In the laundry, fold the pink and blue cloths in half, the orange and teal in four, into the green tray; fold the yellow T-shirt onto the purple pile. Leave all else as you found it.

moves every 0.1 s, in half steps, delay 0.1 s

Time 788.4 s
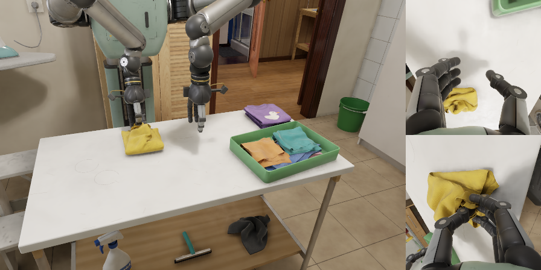C531 R443631490516587454472549583001t500494643i523502644m500513648r477502644e412516477 L498618475500600500518500402049t500534645i523467647m500467647r477468647e538519531

R497498503t500495502i500506502m500496499r500507502
R497498503502500501500t500492501i500507501m500500498r500507501
R497498503t500496500i500502500m500499499r500502500
R497498503502500501500t500495500i500505500m500504500r500505500
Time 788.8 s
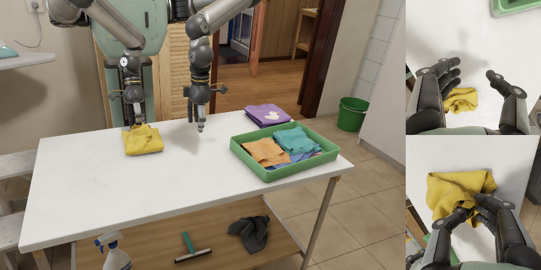C531 R442631491515588455471547583006t500487645i523511647m500511646r477511646e411516477 L498618475500600500518500402049t500534645i523467647m500467647r477468647e538519531

R496498505t500499500i500502500m500502500r500502500
R498498508t500496500i500505500m500505500r500505500
R497498510502500501500t500498500i500502500m500502500r500502500
R491496520510500503500t500495500i500505500m500505500r500505500
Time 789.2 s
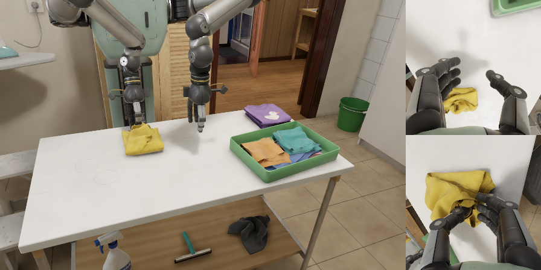C531 R442631492515589456471546584013t500484645i523515647m500514646r477515646e411516477 L498618475500600500518500402049t500534645i523467647m500467647r477468647e538519531

R486494531515500505500t500498500i500502500m500502500r500502500
R483486532517500505500t500495500i500504500m500505500r500504500
R480474529519500506500t500498500i500502500m500502500r500501500
R476458515519500506500t500495500i500505500m500505500r500504500
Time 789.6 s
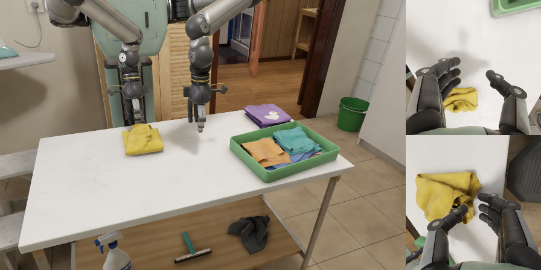C531 R439629498511594466470535588021t500480645i523518647m500518646r477518646e407514475 L498618475500600500518500402049t500534645i523467647m500467647r477468647e538519531

R472446504521500507500t500498500i500502500m500501500r500502500
R462444486519500506500t500495500i500504500m500504500r500505500
R453450468517500505500t500498500i500501500m500501500r500502500
R442454450515500505500t500496500i500504500m500505500r500505500
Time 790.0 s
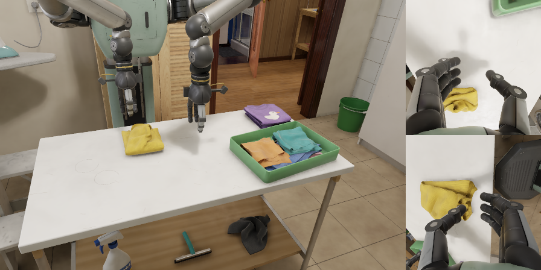C531 R432618497507598480468521592028t500476645i523522647m500522646r477522646e388507471 L498618475500600500518500402049t500534645i523467647m500467647r477468647e538519531

R436458438515500505500t500499500i500502500m500502500r500502500e358484503
R441466441511500506500t500496500i500505500m500505500r500504500
R456476453507500504500t500493500i500507500m500506500r500506500
R479488474m500506500
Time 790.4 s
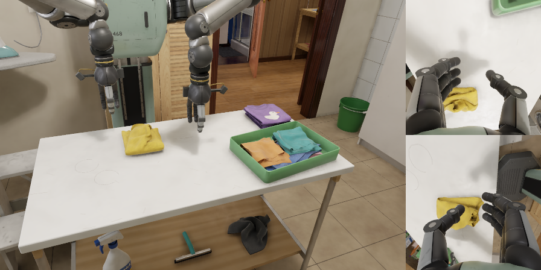C531 R419610485504599490468511594034t500473645i523526647m500526647r477526646e358503471 L498618474500600500518500402049t500534645i523467647m500467647r477468647e538519531

R494496494
hold
hold
hold
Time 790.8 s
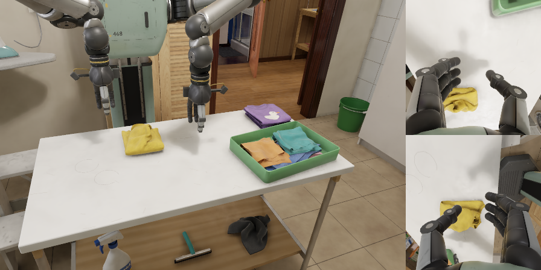C531 R418609482503600491468510594045t500468645i523531647m500530647r477530647e353503472 L498618474500600500518500402049t500534645i523467647m500467647r477468647e538519531

hold
R502498501
hold
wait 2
R506500502502494501500
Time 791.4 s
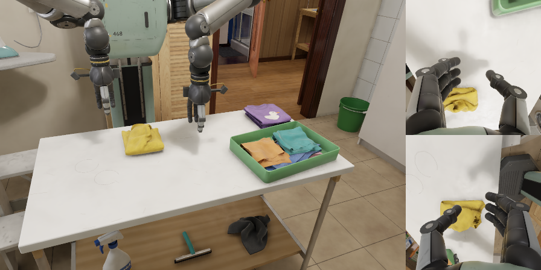C531 R418609482503600491468510594045t500468645i523531647m500531647r477530647e353503472 L498618474500600500518500402049t500534645i523467647m500467647r477468647e538519531

R511500499502486501500i500499500
R517498499502476501500
R523498499501470503500
R525500500501468503500
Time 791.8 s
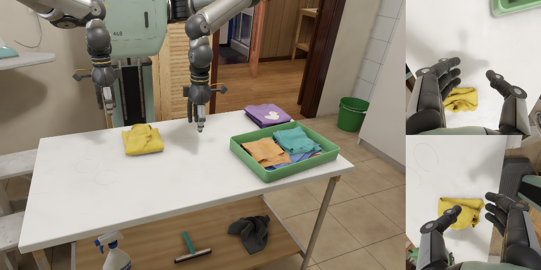C531 R420609482503600492458508590045t500468645i523530647m500531647r477530647e355503471 L498618474500600500518500402049t500534645i523467647m500467647r477468647e538519531

R525500500503466503500
R523500499503466503500t500501500m500499500r500499500
R524500497501468503500
R525502500502468501500e529496501
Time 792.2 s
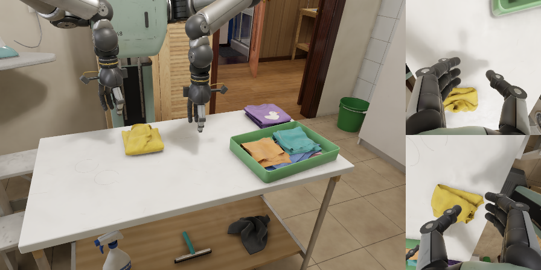C531 R425609481502600495439505579045t500468645i523530647m500531647r477530647e361503470 L498618474500600500518500402049t500534645i523467647m500467647r477468647e538519531

R527502500502468501500
R527500500501468503500t500501500i500499500m500499500
R525500500501468503500
R526502498501468503500
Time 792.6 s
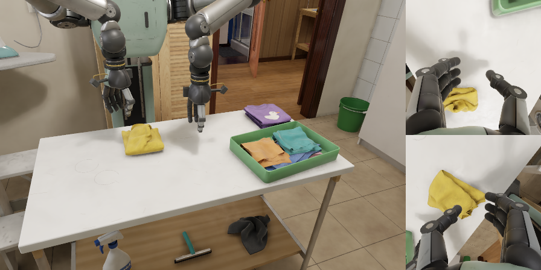C531 R432610481501600497419503559044t500468645i523530647m500530647r477529647e367502470 L498618475500600500518500402049t500534645i523467647m500467647r477468647e538519531

R528504498502466501500
R527506500500466500500r500499500
R527508500498468499500
R529510501500468500500
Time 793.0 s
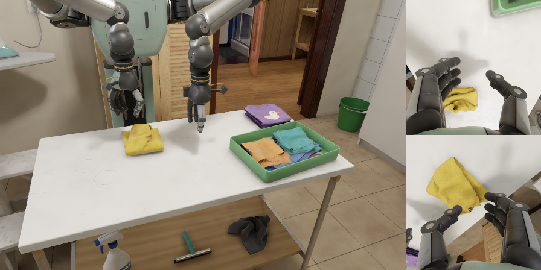C531 R438611480500600498407501536043t500469645i523529647m500529647r477529647e374503470 L498618474500600500518500402049t500534645i523467647m500467647r477468647e538519531

R529512501500468500500
R529514501500468500500t500501500i500499500m500499500
R527516500500468500500e536504505
R529516501498466499500
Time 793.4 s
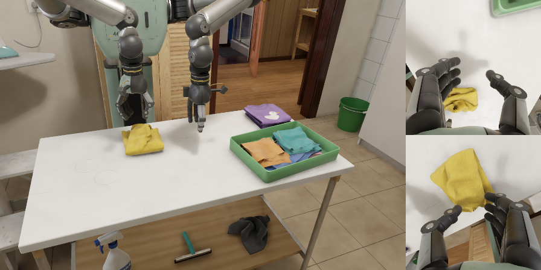C531 R445614480500600498401501512042t500469645i523529647m500529647r477529647e382504471 L498618475500600500518500402049t500534645i523467647m500467647r477468647e538519531

R529516501498468499500
R523512501500474500500
R516510501500482500500
R506504502500492500500
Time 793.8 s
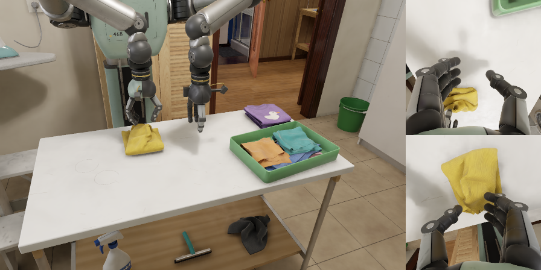C531 R451617480500600498401500489041t500470645i523528647m500528647r477529647e389505472 L498618475500600500518500402049t500534645i523467647m500467647r477468647e538519531

hold
R497498501
hold
R499502502t500501500i500499500m500499500r500499500
R498512506
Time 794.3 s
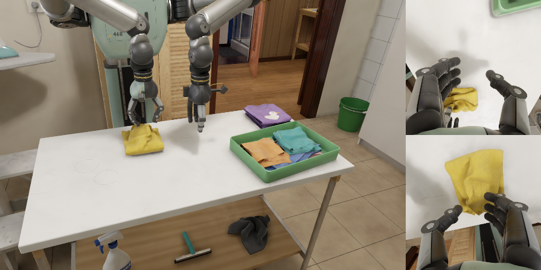C531 R452618480500600498401500485041t500470645i523528647m500528647r477529647e390505472 L498618475500600500518500402049t500534645i523467647m500467647r477468647e538519531

R496522507
R496526507t500503500i500498500m500498500r500499500
R498526506t500501500i500499500m500499500
R499528504
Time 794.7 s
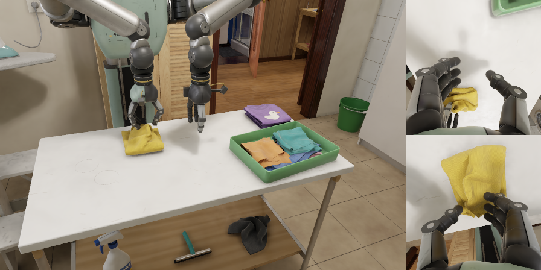C531 R452622481500600498401500485039t500471645i523527647m500527647r477528647e391508471 L498618475500600500518500402049t500534645i523467647m500467647r477468647e538519531

R497526501
R497514501
hold
hold
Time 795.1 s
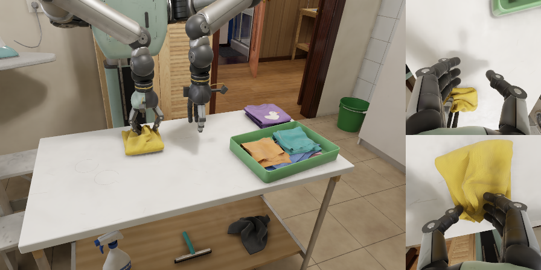C531 R452628481500600498401500485037t500472645i523527647m500527647r477527647e393512470 L498618474500600500518500402049t500534645i523467647m500467647r477468647e538519531

hold
Rt500501500i500499500m500499500r500498500
R497500501
R496500501t500502500i500498500m500498500
Rt500501500i500499500m500499500r500500501
R496498501t500504499i500498500m500498500r500498500
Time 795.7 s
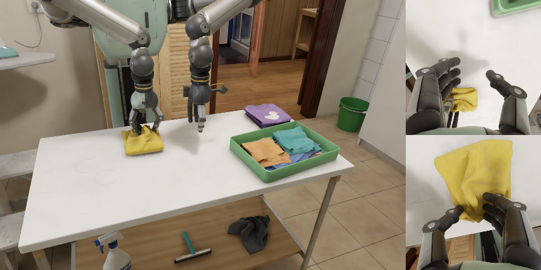C531 R452628481500600498401500485035t500473645i523525647m500525647r477526646e393512470 L498618475500600500518500402049t500534645i523467647m500467647r477468647e538519531

R494498500t500501500r500499500
R494498500t500504500i500495500m500496500r500495500
R494498500t500504500i500495500m500495500r500495500
R493498502t500505500i500495500r500495500
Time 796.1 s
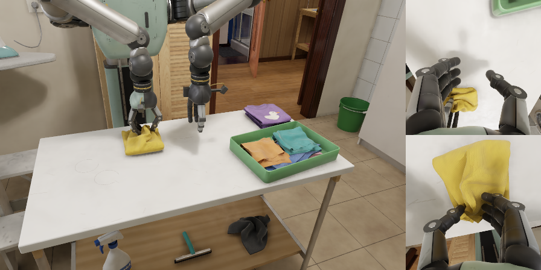C531 R451628481500600498401500485030t500475645i523522647m500523646r477523647e392512470 L498618475500600500518500402049t500534645i523467647m500467647r477468647e538519531

R493498502t500505500i500495500m500495500r500494500
R494500500t500504500i500495500m500495500r500495500
R494500500t500504500i500495500m500495500r500494500
Rt500504500i500495500m500495500r500495500
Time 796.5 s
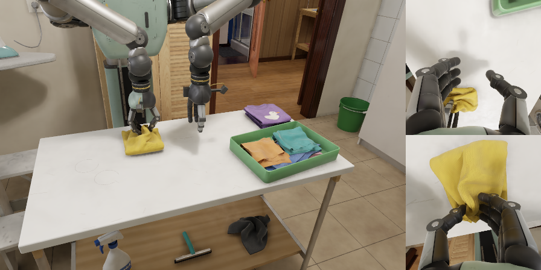C531 R450628480500600498401500485019t500480645i523517647m500517646r477517647e391512470 L498618475500600500518500402049t500534645i523467647m500467647r477468647e538519531

R496498501t500504500i500496500m500495500r500495500
R493498502t500504500i500495500m500495500r500495500
R493498502t500505500i500494500m500495500r500494500
R494498500i500494500m500495500r500494500
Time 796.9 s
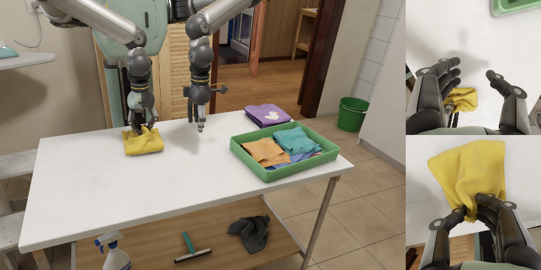C531 R449628481500600498401500485009t500484645i523511647m500511647r477511647e390512470 L498618475500600500518500402049t500534645i523467647m500467647r477468647e538519531

Rt500505500i500494500m500495500r500494500
Rt500505500i500494500m500495500r500494500
Rt500505500i500494500m500495500r500494500
R497500503t500505500i500494499m500494499r500495499
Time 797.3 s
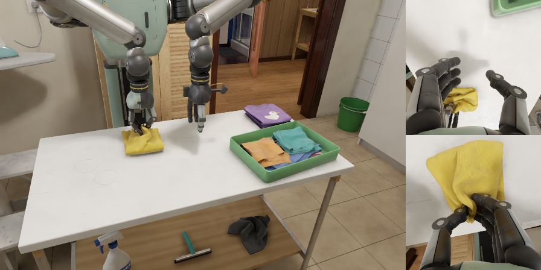C531 R448628480500600498401500485001t500489645i523505647m500507647r477504647e390511469 L498618475500600500518500402049t500534645i523467647m500467647r477468647e538519531

Rt500506499m500493499
R497498501t500504498i500498499m500496498
Rt500509496i500496498m500493497r500496498
Rt500514494i500494498m500490496r500494498
Rt500515492i500494497m500489495r500493497
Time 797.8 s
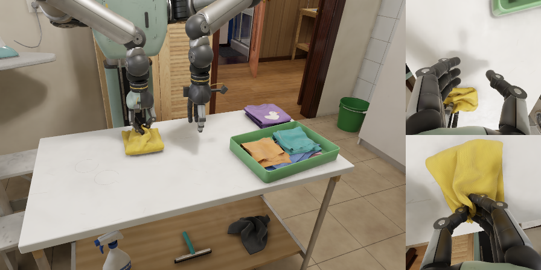C531 R448628480500600498401500485000t500489646i523499646m500508648r477499646e390511469 L498618475500600500518500402049t500534645i523467647m500467647r477468647e538519531

Rt500515493
hold
hold
hold
Ri500499500
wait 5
R490490505
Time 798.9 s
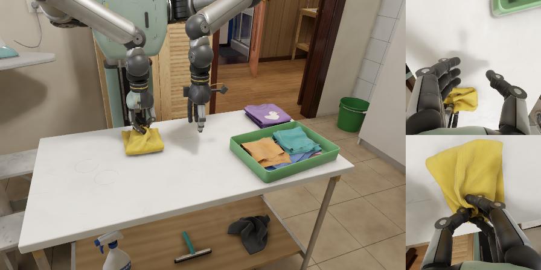C531 R448628480500600498401500485000t500493644i523495644m500510649r477494643e390511469 L498618475500600500518500402049t500534645i523467647m500467647r477468647e538519531

R481480507
R475480507501498498500
R473486506500496500500
R471492505500496500500e481488500
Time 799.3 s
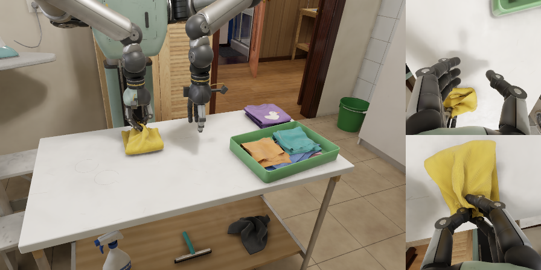C531 R445625481501600498401501485000t500493644i523495644m500510649r477494643e386509469 L498618475500600500518500402049t500534645i523467647m500467647r477468647e538519531

R473496506500494500500
R482496505
R493498502
hold
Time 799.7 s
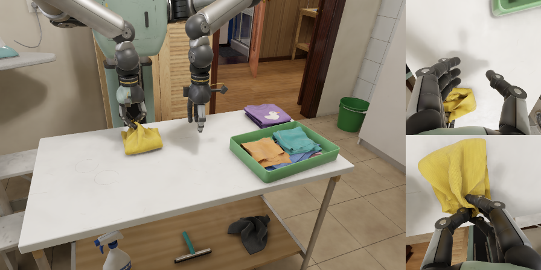C531 R440624482501600498402501481000t500493644i523494644m500510649r477493643e382507469 L498618475500600500518500402049t500534645i523467647m500467647r477468647e538519531

hold
hold
R508498502
R520500504
R531502508
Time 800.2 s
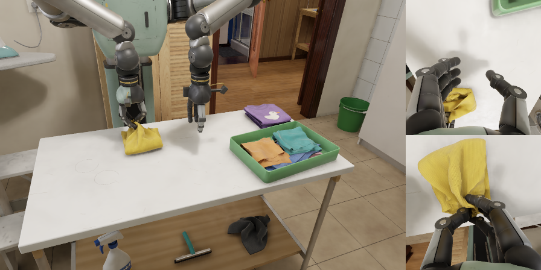C531 R440624482501600498402500481000t500493644i523494644m500510649r477493643e382507469 L498618475500600500518500402049t500534645i523467647m500467647r477468647e538519531

R537504508
R541506511
R541506511500498500500
R541510511498496499500
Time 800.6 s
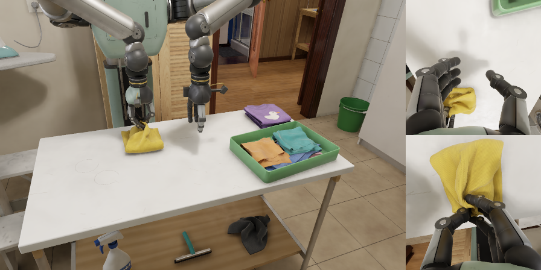C531 R448625484500600498402500481000t500493644i523494644m500510649r477493643e390509470 L498618475500600500518500402049t500534645i523467647m500467647r477468647e538519531

R539512510499496497500
R530512510501496498500
R519508506
R510504503
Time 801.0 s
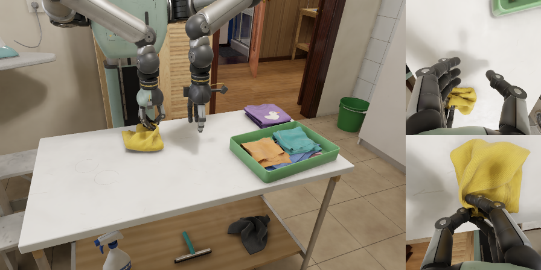C531 R456627485501600498402500479000t500493644i523494644m500510649r477493643e398512472 L498618475500600500518500402049t500534645i523467647m500467647r477468647e538519531

R501500503
hold
hold
hold
